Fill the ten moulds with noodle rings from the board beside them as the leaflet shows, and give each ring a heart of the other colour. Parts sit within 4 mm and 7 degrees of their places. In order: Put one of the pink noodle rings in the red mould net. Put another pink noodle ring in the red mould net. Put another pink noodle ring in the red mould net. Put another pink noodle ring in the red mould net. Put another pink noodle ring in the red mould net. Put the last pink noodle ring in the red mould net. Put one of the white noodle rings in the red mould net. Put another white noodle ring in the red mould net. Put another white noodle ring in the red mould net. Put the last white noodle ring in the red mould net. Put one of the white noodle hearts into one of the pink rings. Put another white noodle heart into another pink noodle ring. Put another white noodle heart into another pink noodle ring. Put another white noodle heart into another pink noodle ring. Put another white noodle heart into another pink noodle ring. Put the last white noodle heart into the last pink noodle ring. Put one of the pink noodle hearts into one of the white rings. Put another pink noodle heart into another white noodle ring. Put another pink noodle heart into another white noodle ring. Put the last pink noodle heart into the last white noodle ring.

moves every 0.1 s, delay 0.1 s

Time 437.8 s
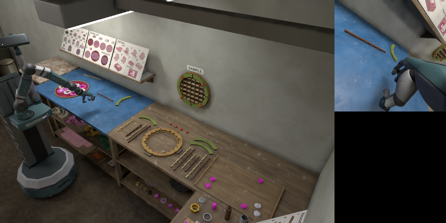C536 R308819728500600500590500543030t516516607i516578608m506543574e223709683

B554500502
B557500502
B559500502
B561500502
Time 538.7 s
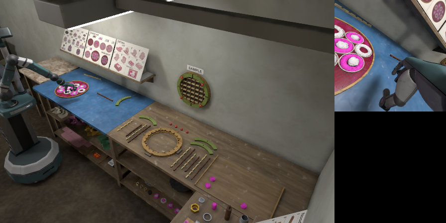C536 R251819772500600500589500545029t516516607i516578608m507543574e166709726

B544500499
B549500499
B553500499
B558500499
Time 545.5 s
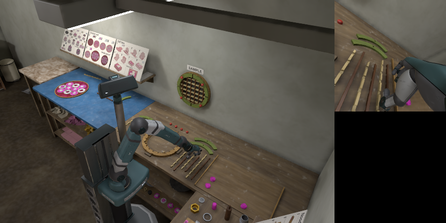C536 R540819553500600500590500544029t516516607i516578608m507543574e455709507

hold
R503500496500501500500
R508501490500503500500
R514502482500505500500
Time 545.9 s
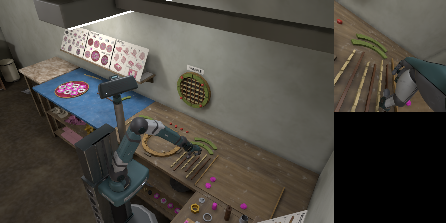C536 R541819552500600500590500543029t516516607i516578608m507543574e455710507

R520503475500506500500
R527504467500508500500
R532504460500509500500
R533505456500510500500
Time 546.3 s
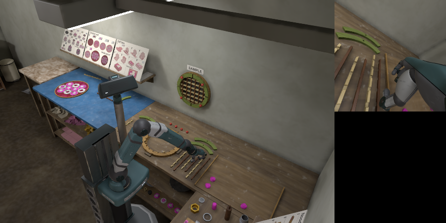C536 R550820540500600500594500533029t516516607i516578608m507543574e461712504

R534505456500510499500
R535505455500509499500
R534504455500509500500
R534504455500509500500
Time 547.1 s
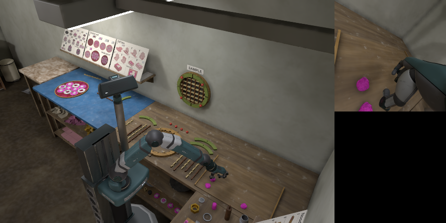C536 R581824505500600500600500506029t516516607i516578608m507543574e479725493

R534505456499507500500
R534506456500506500500
R533506457500506499500
R532506458500506499500
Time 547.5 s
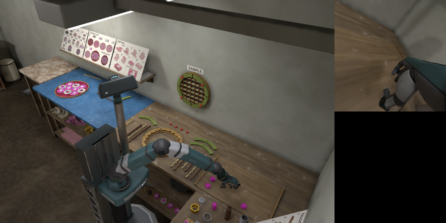C536 R596827486499600500600501496029t516516607i516578608m507543574e489737486

R530507461500505499500
R525508467500504499500
R520509474500503499500
R513508483500502499500
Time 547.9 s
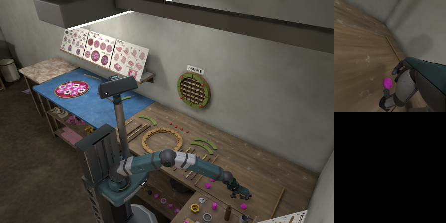C536 R608830471499600500599501488029t516516607i516578608m507543574e497751480

R507508491500501499500
R502504496
R501501498
hold
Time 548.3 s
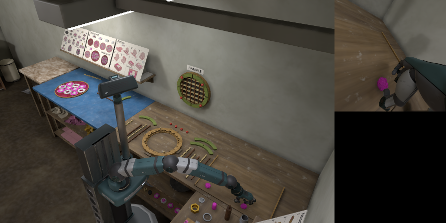C536 R611833468500600500599500487029t516516607i516578608m507543574e498755479

hold
R501508500
R503517500
R503521501
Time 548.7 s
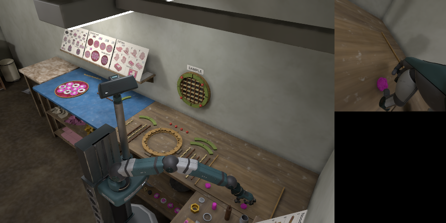C536 R612836468500600500599500487029t516516607i516578608m507543574e499758479

R502519501
R500513500
R500508500
hold
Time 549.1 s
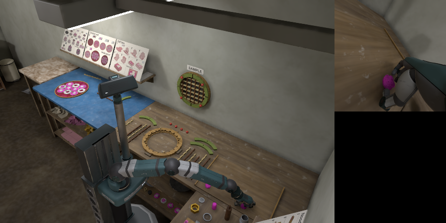C536 R612842468500600500599500487029t516516607i516578608m507543574e500762479

R500501500
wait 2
Rt501506499i501496500
hold
Ri501495500
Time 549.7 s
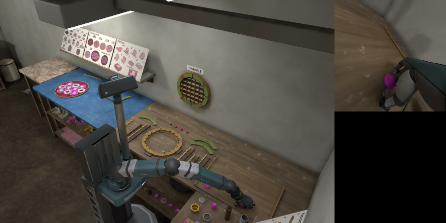C536 R612843468500600500599500487026t516519607i516576608m507543574e500762479

Ri500495500
Rt500497500i500499500
Rt500500499i500498499m500500499
Rt500503499i501497498m500500497
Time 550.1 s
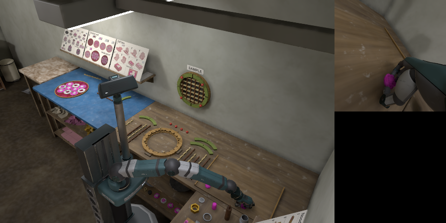C536 R612843468500600500599500487024t516520606i517573608m507543574e500762479

Rt500505499i501495498
R500497500m500500497
R500492500t501505499i501494499m500500497
R498484502m500500497
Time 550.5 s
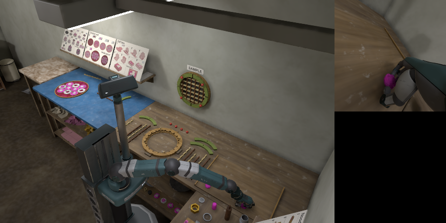C536 R612841468500600500599500487021t516521606i517571607m507543570e500761479

R494477507500499500500t501506499m500500497
R487473516500498500500i500494499m500500497
R478475527500496500500m500500497
R471480535500495500500
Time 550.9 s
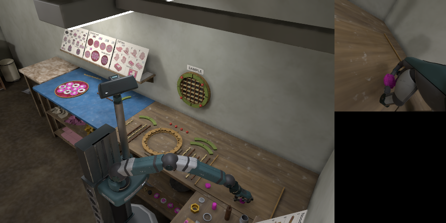C536 R607831475500600500599500490020t517522606i517571608m507543566e495747482

R468485538500495501500m500500497
R467490541500494501500
R467493542500494501500
R467494542500493501500m500501499
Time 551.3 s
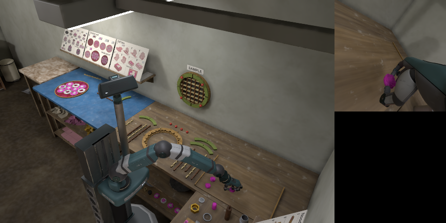C536 R590826493501600500600499500020t517522606i517571608m507543563e485731489

R467495542500493501500
R467495542500493500500
R467495543500493500500
R466496543500492501500
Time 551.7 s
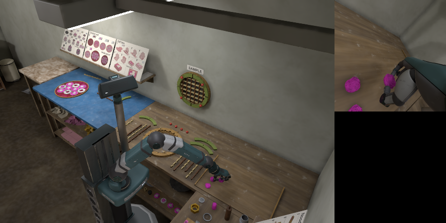C536 R577824509501600500600499510020t517522606i517571608m507544563e476722495

R466496543500492501500
R467495543500492501500
R467495543500492501500
R467496543500491501500
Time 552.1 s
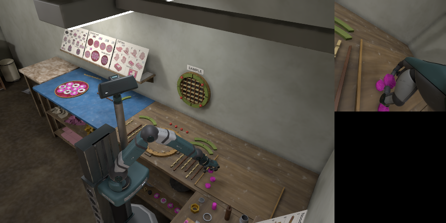C536 R563822526501600500598499522020t517522606i517571608m507544563e467715501

R466496543500491501500
R467495542500491501500
R468495540500491500500
R472496536500492500500
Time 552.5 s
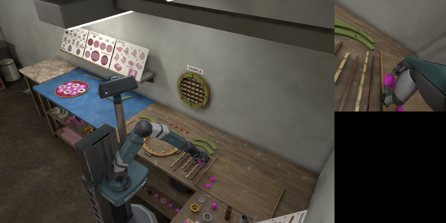C536 R547820544501600500593500537020t517522606i517571608m507544563e459711505

R477497531500493501500
R483498524500495501500
R488499516500496500500
R493499509
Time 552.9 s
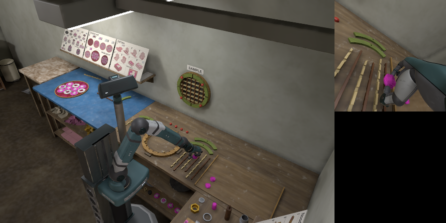C536 R540819552500600500590500544020t517522606i517571608m507544563e455710507

R496499505
hold
R500500501
hold
R500500500500500500500
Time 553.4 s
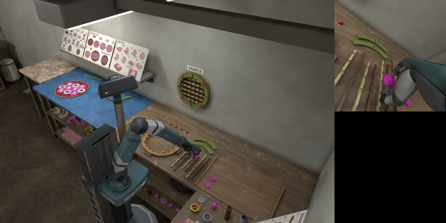C536 R540819553500600500590500544020t517522606i517571608m507544563e455709508

hold
B498500500
B495500500
B491500500
B487500500
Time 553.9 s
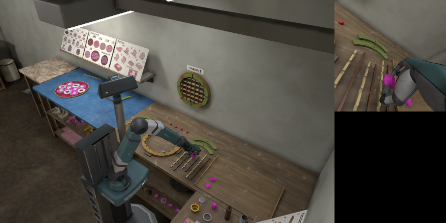C536 R538819554500600500590500544020t517522606i517571608m507544563e453709509

B483500500
B480500500
B477500500
B473500500
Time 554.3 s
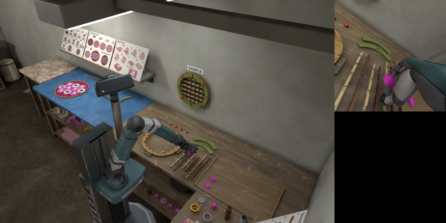C536 R532819559500600500590500544020t517522606i517571608m507544563e446709514

B469500500
B465500500
B462500500
B459500499
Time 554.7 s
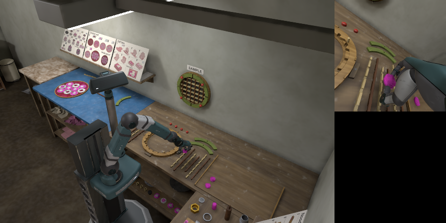C536 R521819567500600500590500544020t517522606i517571608m507544563e434709523

B456500499
B452500500
B449500500
B447500500
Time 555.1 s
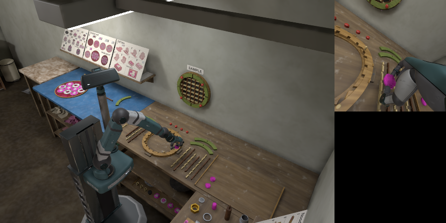C536 R503819581500600500590500544020t517522606i517571608m507544563e418709535

B445500500
B442500500
B439500500
B437500500
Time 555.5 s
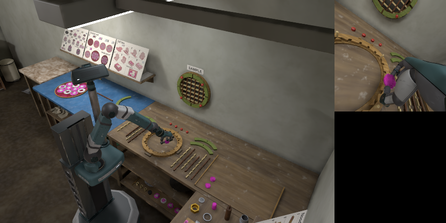C536 R486819594500600500590500544020t517522606i517571608m507544563e398709551

B435500500
B433500499
B431500499
B430500500
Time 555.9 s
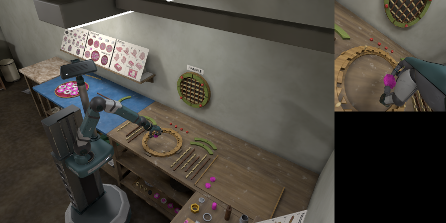C536 R463819611500600500590500544020t517522606i517571608m507544563e375709568

B428500500
B427500500
B426500500
B425500500
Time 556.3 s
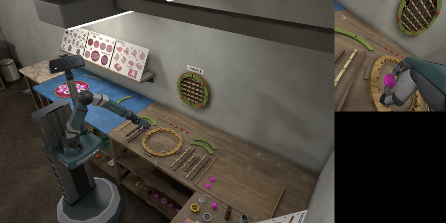C536 R438819630500600500590500544020t517522606i517571608m507544563e350709588

B425500499
B424500499
B424500500
B423500500
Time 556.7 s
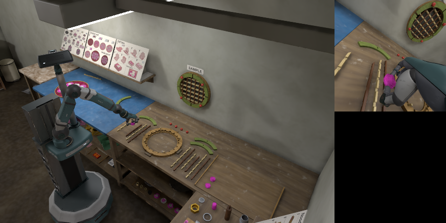C536 R412819650500600500590500544020t517522606i517571608m507544563e324709608

B424500500
Rt499505498i501494498m500501500 B424500500
B425500500
B425500499
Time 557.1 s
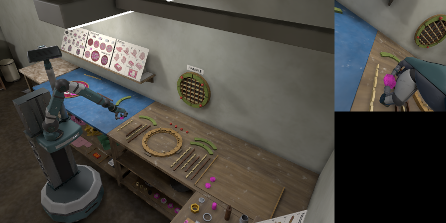C536 R383819673500600500590500544021t516522606i517571608m507545563e298709628

B425500499
B427500500
B428500500
B429500500
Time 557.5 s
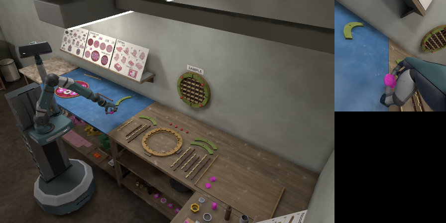C536 R361819690500600500590500543021t516523606i517571608m507545563e272709647

B431500500
B433500500
B435500500
B437500499
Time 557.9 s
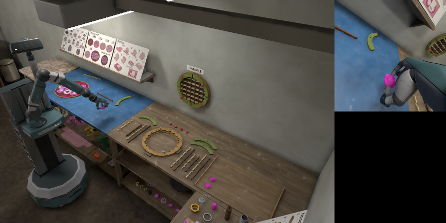C536 R337819708500600500590500543021t516523606i517571608m507545563e249709665

B439500499
B441500500
B444500500
B447500500
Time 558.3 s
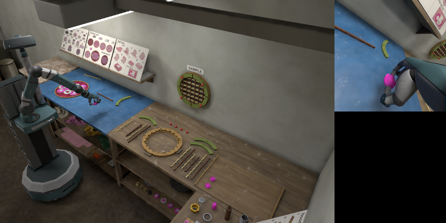C536 R316819724500600500590500543021t516523606i517571608m507545563e229709681

B449500500
B452500500
B455500500
B458500500
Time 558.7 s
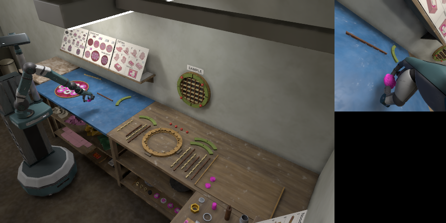C536 R297819739500600500590500543021t516523606i517571608m507545563e212709694

B461500500
B465500500
B468500500
B472500500
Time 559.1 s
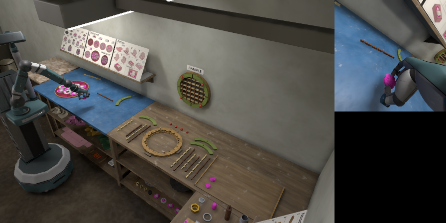C536 R285819748500600500590500543021t516523606i517571608m507545563e199709703

B476500499
B479500500
B482500500
B486500500
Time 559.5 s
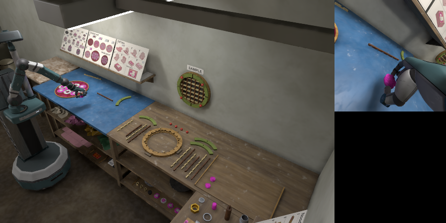C536 R278819754500600500590500543021t516523606i517571608m507545563e192709709

B491500500
B494500500
hold
hold
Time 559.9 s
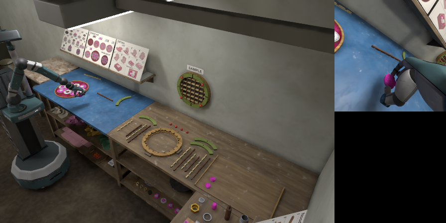C536 R275819756500600500590500543021t516523606i517571608m507545563e190709711

hold
R498500505500499500500
R494501512500498500500
R491502520500496500500
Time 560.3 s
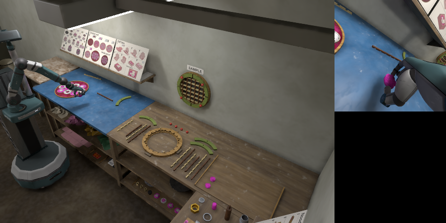C536 R274819757500600500590500544021t516523606i517571608m507545563e189710712

R487503529500493500500
R483504539500491500500
R479505547500490500500t501505499
R477505551500489500500
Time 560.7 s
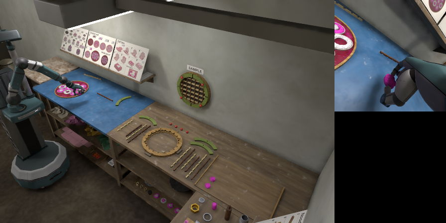C536 R268821771500600500584500554021t516523606i517571608m507545563e189711717

R477505551500489500500
R476505551501490500500
R476505552501490500500
R476505552500490500500
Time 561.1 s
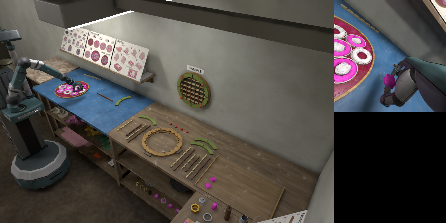C536 R258823792500600500575500567021t517522606i517571608m507545563e189714726

R476505552500490500500
R476505552501490500500
R476506551501491500500
R476506551501491500500
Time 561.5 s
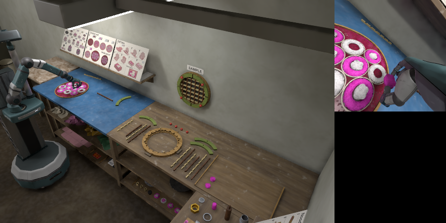C536 R248825814500600500564500577021t517522606i517571608m507545563e188720737

R476506550501491500500
R477507548500492500500
R479508546501493500500
R482509538501494500500
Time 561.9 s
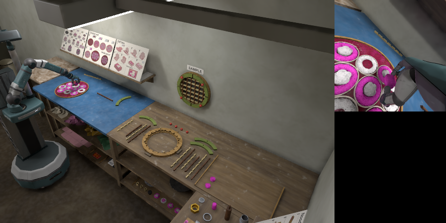C536 R239828835500600499553501585021t517522606i517571608m507545563e187728748

R485509530501496500500
R490508519501497500500
R494507510
R497504505
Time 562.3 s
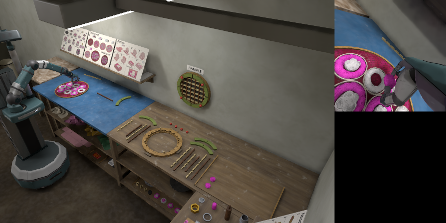C536 R233832846500600500548500588021t517522606i517571608m507545563e186733753

hold
hold
hold
R499501501
R497502502500499500500
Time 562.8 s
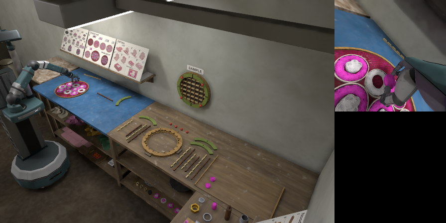C536 R233833847500600500548500588021t517522606i517571608m507545563e186734754

R496504503
R495506504500499500500
R495509505500499500500
R495512504500499500500
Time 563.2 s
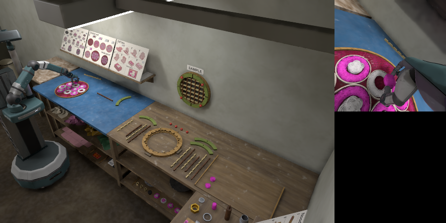C536 R231836848500600500547500588021t517522606i517571608m507545563e186735755

R497511503500499500500
R498509502
R499506501
R499504500
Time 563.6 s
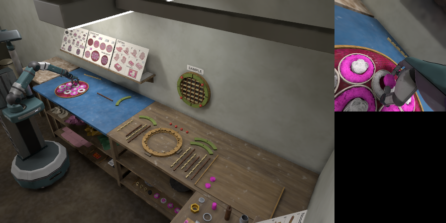C536 R230840849500600500546500589021t517522606i517571608m507545563e186738757

hold
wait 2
R500499500t500503499i500497499
R500498500t500499500i500499500
R500496500t500498500i500502500
